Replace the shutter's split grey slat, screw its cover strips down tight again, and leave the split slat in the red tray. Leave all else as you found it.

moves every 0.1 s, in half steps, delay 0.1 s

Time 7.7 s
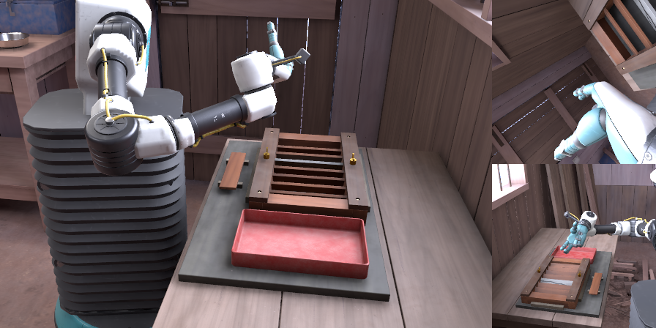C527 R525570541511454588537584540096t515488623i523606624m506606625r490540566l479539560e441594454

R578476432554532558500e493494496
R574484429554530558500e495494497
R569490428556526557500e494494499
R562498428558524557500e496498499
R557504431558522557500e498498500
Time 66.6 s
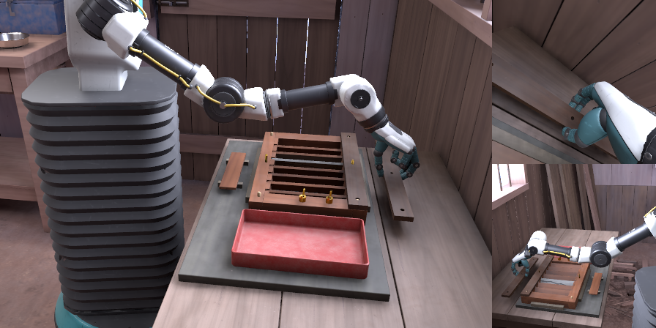C527 R592640508501600498599499488035t515520625i523570625m506570625r490542556l478542551e489599525

R496530501
R498520501
R498514501
R498506501
hold
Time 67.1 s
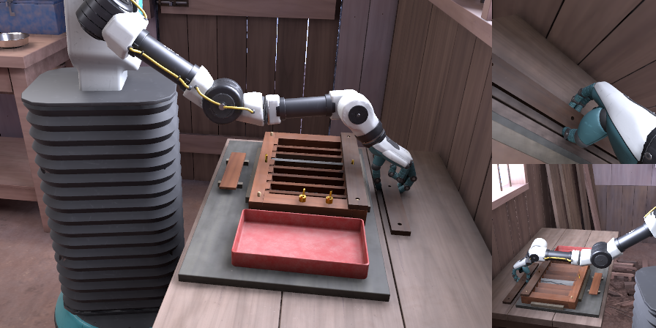C527 R592648508502600498599498488035t515520625i523570625m506570625r490542556l478542551e488600526

hold
Rt501511498i500495499m500495498
Rt499500500i500499500m500499500
R496496501t500498500i500502500m500502500
R496492501t500496500i500504500m500504500
R498480501t500491500i500510500m500511500r500499502l500499501
R498464501t500492500i500509500r501497503l501497503
R498442501t500496500m500506500r500499506l500499504
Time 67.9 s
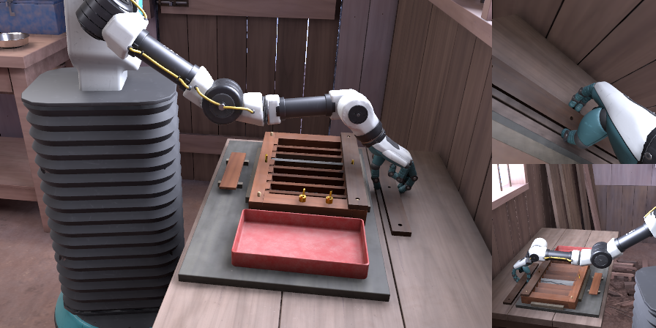C527 R592647508501600498599498488046t515515625i524575625m506576626r490542556l478542551e488600526

R495428503t500500499r500499504l500499503
R493418503t500501500r500500503l500501504
R483422504t500501500r500500502l501499504
R455442506r500500502l501499504
R428466510r500500502
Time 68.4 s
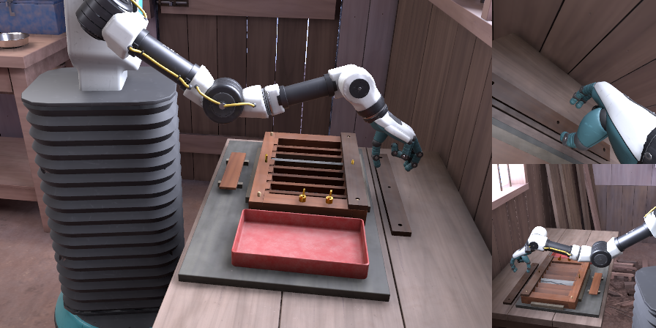C527 R591631508502600498599498488055t515512624i524581625m506582626r490540562l478540557e489600525

R411486510502500499500r500500502
R411494510r500500502
R426498507
R447498506502500500500
R472498504
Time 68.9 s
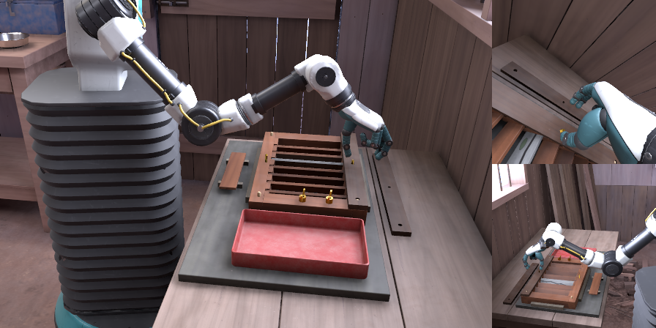C527 R572626511503600499599496488055t515512624i524581625m506582626r490540566l479539560e475614522

hold
hold
R498508501
R498518501
R498524501
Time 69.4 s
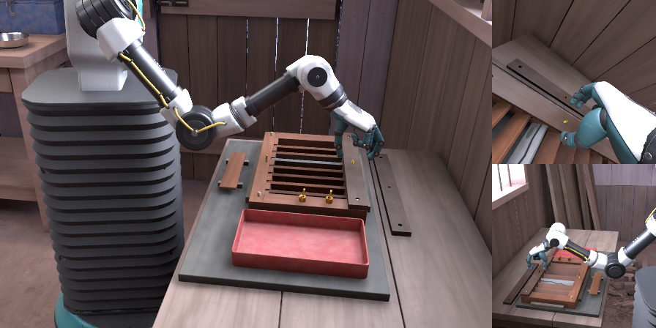C527 R568627511503600500599497488055t515512624i524581625m506582626r490540566l479539560e472616521

R498522501
R498520501
R498516501
R498508501
hold
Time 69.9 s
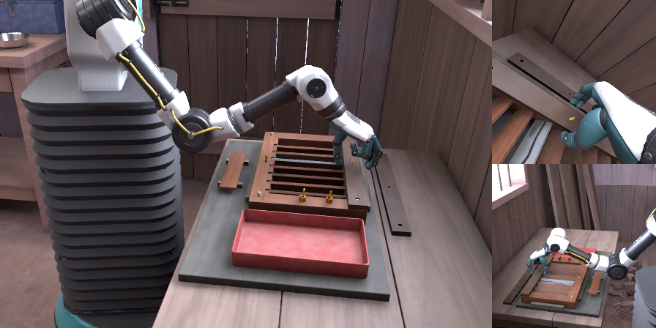C527 R568633511503600500599497488055t515512624i524581625m506582626r490540566l479539560e470618521

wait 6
Rt500505500i500495500m500494500
hold
Rt500505500i500495500m500494500
Rt500504500i500495500m500494500
Rt500504500i500495500m500494500
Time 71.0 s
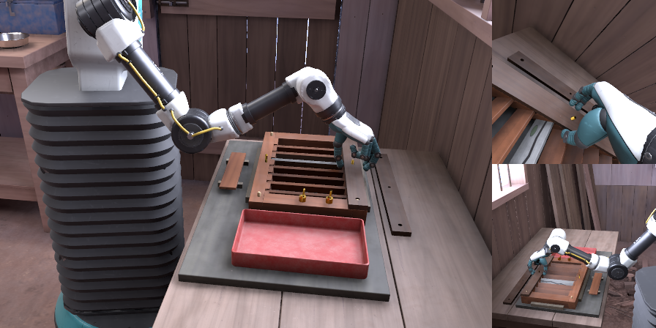C527 R568634511503600500599497488045t515517625i523577625m506576626r490540566l479539560e470618521

Rt500504500i500495500m500494500
Rt500499500i500495500m500494500
Ri500495500m500499499
Rt500506499i500499500m500497499
Rt501516497i500497499m500495498r500501498l500501498
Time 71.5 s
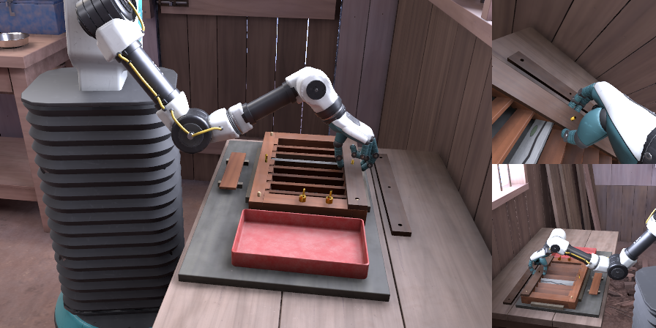C527 R568634511503600500599497488038t515517625i524569626m506570626r490540566l479539560e470618521

Rt502523495i499493498m500491497r500500497l501500497
Rt502522495i499491497m500490496r500500497l501500497
Ri499490497m499488496r500500497l501501497
Ri499490498r500500497l501500497
Rt501522495i499491498r500500497l500500498
Rr500500497l500500498
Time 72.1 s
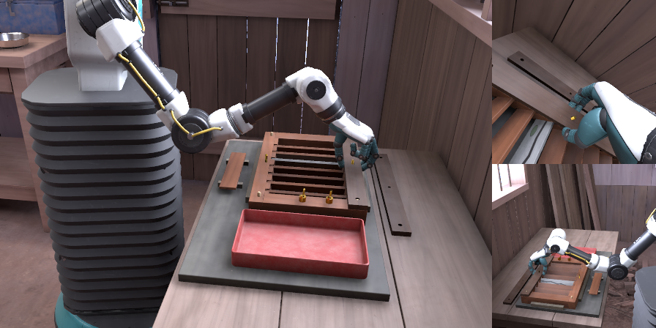C527 R568634511503600500599497488035t515520624i524570625m506569625r490540561l479540555e470618521

R498492500
R498490500t502522495r500501498l500501498
R498486500
R497484503
R497484503r499501499l500501499
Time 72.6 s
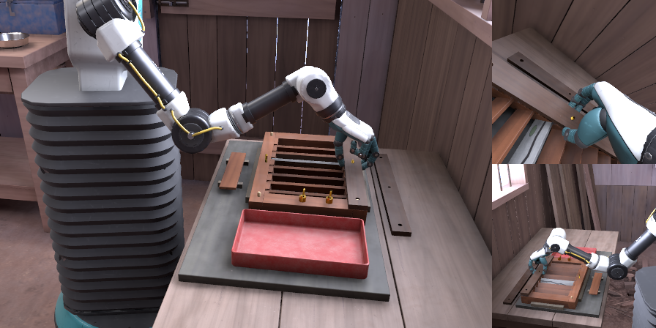C527 R568633511503600500599497488035t515520624i524570625m506569625r490541558l479540552e470618521

R498484501
R498484500
R498484501m500489496r500501499
R499482504
R499478504
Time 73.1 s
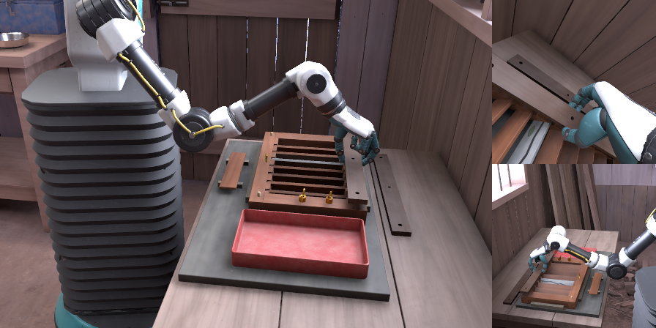C527 R568630511503600500599497488035t515520624i524570625m506569625r490542556l478541551e471617521

R498476501
R498476501500500502500
R498480500
hold
R498494501
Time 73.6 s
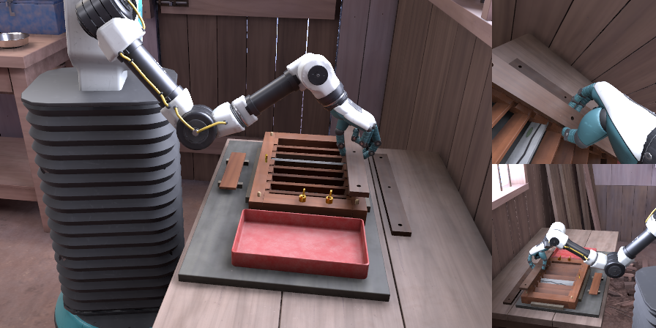C527 R568626511502600500599498488035t515520624i524570625m506569625r490542556l478541551e473615521

hold
hold
R514494501
R533494500
R558492497
R578494494498498500500
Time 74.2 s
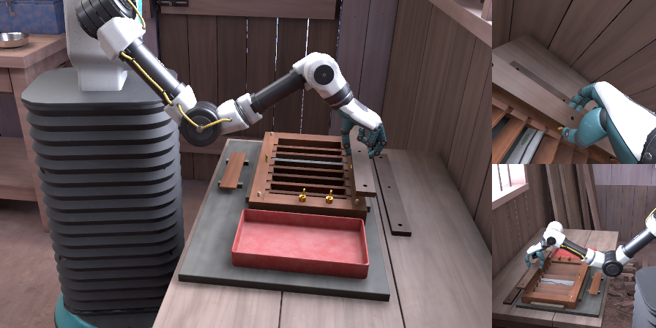C527 R573626510502600500599498488035t515520624i524570625m506569625r490542556l478541551e476613522

R588502492
R584516493
R556540497499500498500
R525558500
R504566501
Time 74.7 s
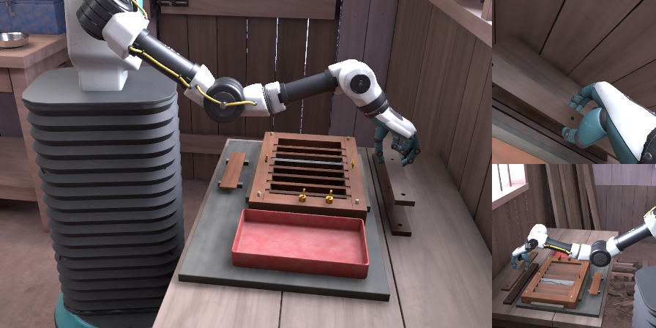C527 R591632508502600499599498489035t515520624i524570625m506569625r490542556l478541551e489599524

R498556501
R498542501
R498528501
R498518501
R498514501
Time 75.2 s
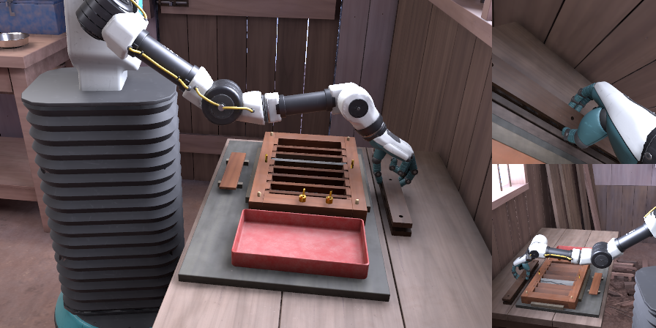C527 R592644508503600499599497489035t515520624i524570625m506569625r490542556l478541551e488600525

R498506501
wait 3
Rt501516497i499493499m500492498
Rt500506499i500498499m500497499
R498494501t500499500i500501500m500501500
R498492501t500497500i500503500m500503500
R498480501t500495500i500505500m500505500
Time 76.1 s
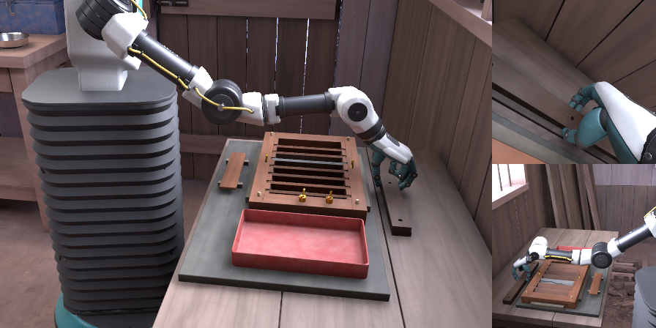C527 R592646508503600499599497489038t515518624i524571625m506571626r490542556l478541551e488601525

R498466501t500491500i500510500m500511500r500500503l500499502
R498458501t500495500m500509500r500499504l501498505
R498460501t500498500r500500505l500499504
R498474501t500501500r500499504
R498488501r500500503l500500502
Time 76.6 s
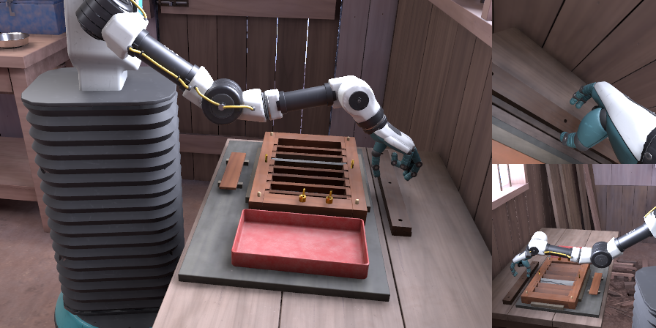C527 R592638508503600499599497489055t515511624i524581625m507582626r490542561l478540556e488600525

hold
Rr500500502
Rr500500502l500500502
R498486501t500512500i500488500m500488500r500499503l501499503
R498468501r500499502
R493448503500496498500t500511500i500488500m500487499l501500501
R487432503500490498500t500510500i500490500
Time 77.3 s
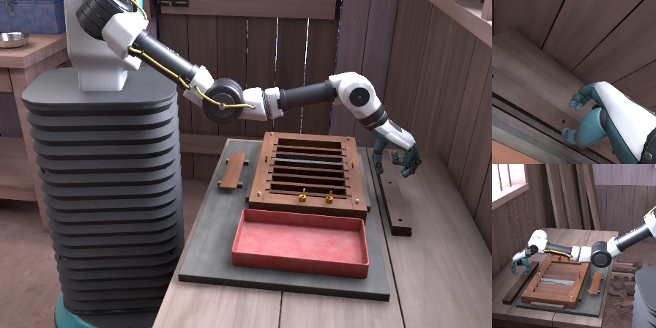C527 R592634508503600499599497489034t515522625i524571625m507571626r490540566l479539560e489599524

R477438503502482499500t500509500i500495500m500494500
R464458504505472497500t500504500i500495500m500495500
R455484506505464495500i500499500m500499500
R453492505506462493500t500505498i499495499m500498499r500500499l500500499
R453494505506462493500t500501500i500499500m500499500r500499500l500500499
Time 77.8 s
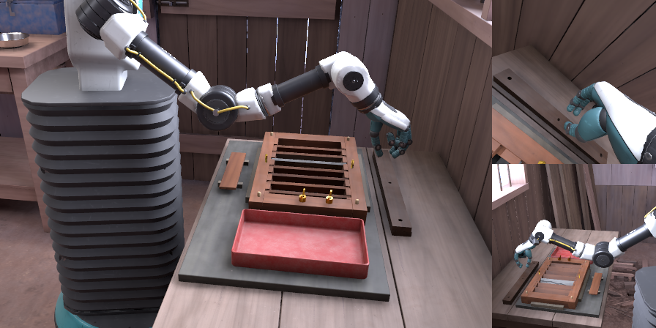C527 R586625509505600502600495507018t515530625i524563625m506563625r490540566l479539560e485603519

R453496505505462495500t500504499i500498500m500497500r500500499
R453498507505460495500t501507498i500497499m500496499r500500497l500500498
R455496508506460493500t500499500i500501500m500499500r500501500l500500501
R455496506508460494500m500501500r500500501
R453496505507460496500m500502501r500500502
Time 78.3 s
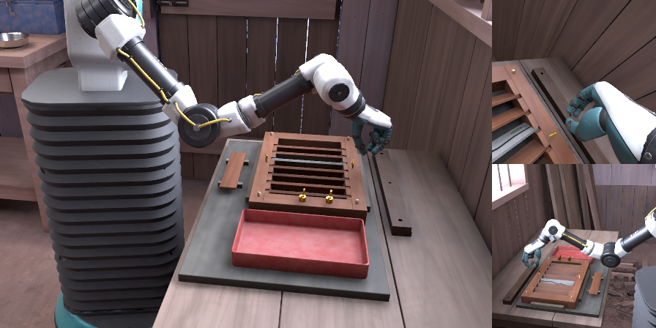C527 R575625511509599508591488540008t516536623i524559625m506560624r490540564l479539558e476609507

R453498505505462495500
R455496506506462493500
R453496505506462493500
R453496505507462496500
R455498506507460496500
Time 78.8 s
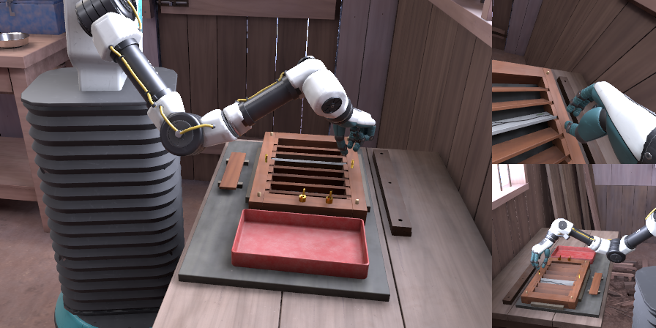C527 R564624512511598516572481567015t515532624i524562625m507562625r490540566l479539560e468609495

R455498506505460495500
R455498506506462493500
R455496506506462493500
R455496506505462495500
R455496506505460495500
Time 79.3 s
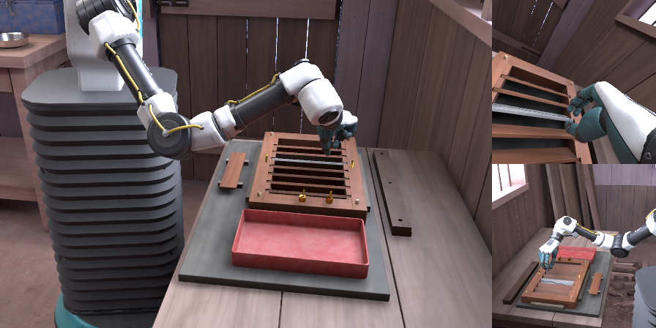C527 R553625514509597524544474586015t515532624i524562625m507562625r490540566l479539560e464606486

R455502506505462495500
R457508506505464495500
R466520504505472497500
R481528504502484499500
R493526503
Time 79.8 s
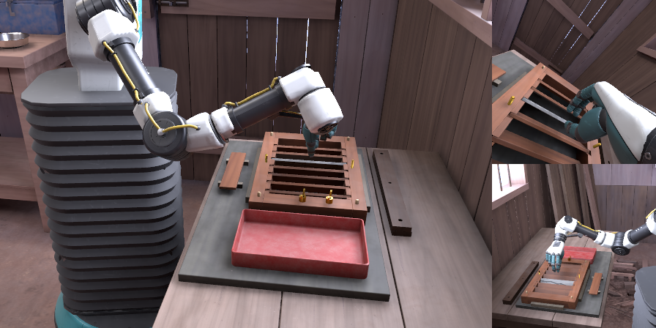C527 R542627515505595531514469594015t515532624i524562625m507562625r490540566l479539560e463605484

hold
R498500501
R498496501
hold
R500498502
R500504508
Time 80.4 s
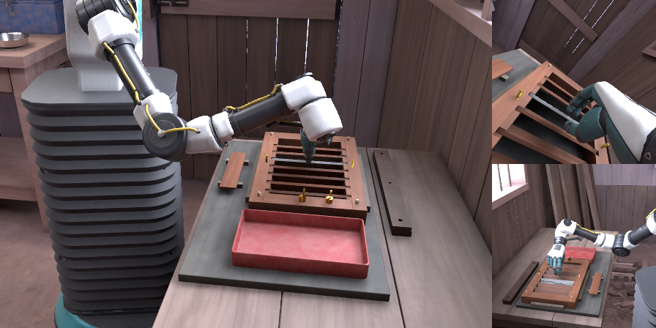C527 R542630515504595531512469594015t515532624i524562625m507562625r490540566l479539560e462606485

R501512515
R500516518
R500516516
R498516516
R499514514
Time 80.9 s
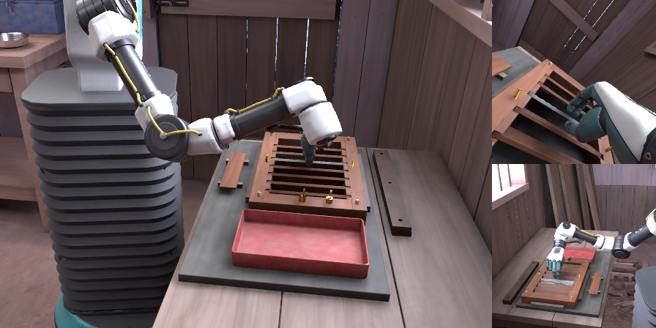C527 R542634518504595531512469594015t515532624i524562625m507562625r490540566l479539560e463609488

R499512514
R499510512
R499508512
R500508510
hold
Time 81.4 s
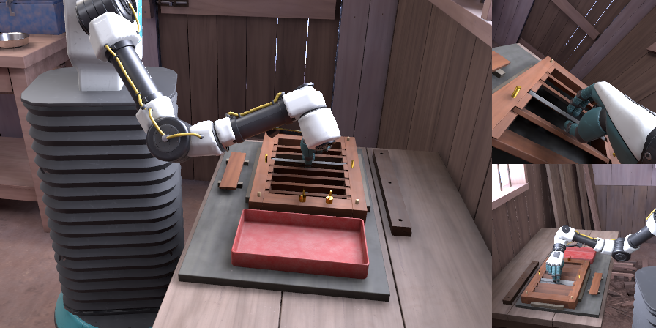C527 R542638521504595531512469594015t515532624i524562625m507562625r490540566l479539560e463610491

hold
hold
Rt500504500i500496500m500495500
R497496503
Ri500495500m500494500
Rt500503500i500495500m500494500
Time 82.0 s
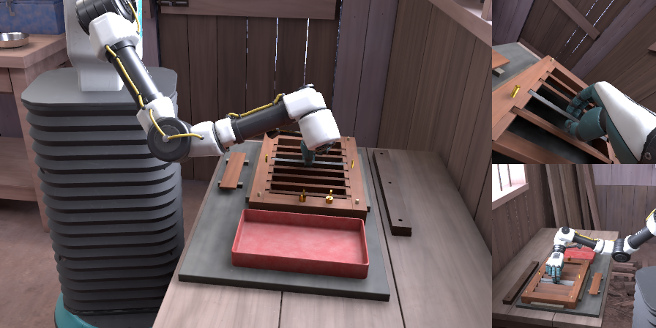C527 R543639522504595531512469594009t515534624i524559625m507558626r490540566l479539560e463611491

Rt500499500i500495500m500499499
Rt500501500i500499500m500498499
Rt501507498i499498499m499496498r500500499l500500499
Rt501512497i499497498m499494498r500500497l501500497
Rt501513496i499495498m499494497
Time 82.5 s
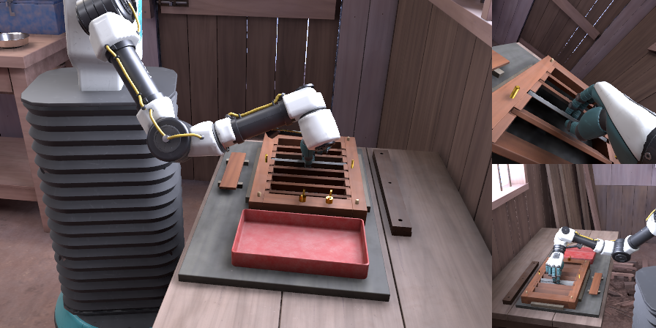C527 R542639522504595531512469594007t515534624i524556626m507556626r490540566l478539560e463611491

Ri499494498m500493497r500500497l501501497
Rr500500497l501500497
Rr500500497l500500498
R498496500r500500497l500500498
R497492493507500497500
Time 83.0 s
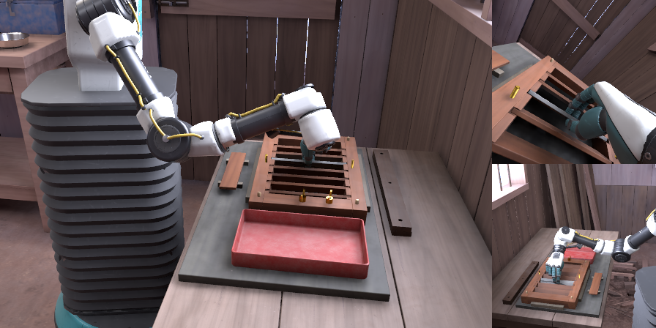C527 R543639522504595531512469594004t515536624i524555625m507555625r490540561l479539555e463611491

R496488489515498497500r500501497l500501498
R495486485521500497500
R496484483525500498500
R496482483528500496500r499501498l500501498
R496482483528500496500
